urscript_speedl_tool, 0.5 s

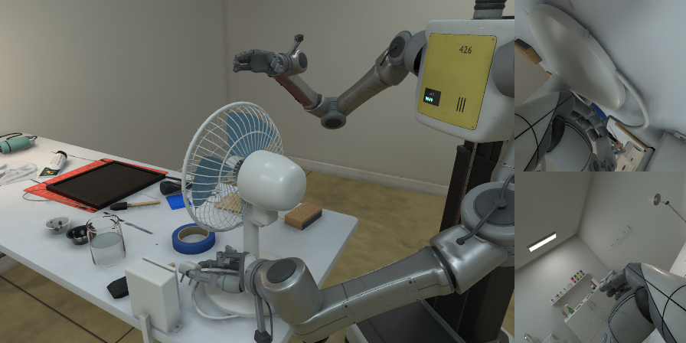R 6 110 1026, -6 9 -99, -98 -19 4, 104, tips 9 -10 133, 25 112 135, 7 113 135, -11 113 131. L -118 464 581, -96 8 25, -27 -44 -86, 35, tips 14 -25 134, 26 -74 135, 7 -78 135, -11 -47 60. Camera 539, 0 39 92, 100 1 0

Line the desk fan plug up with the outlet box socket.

speedl(in_tool([0.000, 0.000, 0.000, 0.00, 0.00, 0.00]), a=5) # right
rq_move(0) # right
set_thumb([0.000, 0.000, 0.000]) # right
set_index([0.000, 0.000, 0.000]) # right
set_middle([0.000, 0.000, 0.000]) # right
set_ring([0.000, 0.000, 0.000]) # right
speedl(in_tool([-0.006, 0.006, 0.030, -0.05, -0.11, 0.70]), a=5) # left
rq_move(206) # left
set_thumb([0.000, 0.002, 0.000]) # left
set_index([0.000, 0.000, 0.000]) # left
set_middle([0.000, 0.000, 0.000]) # left
set_ring([0.000, 0.000, 0.000]) # left
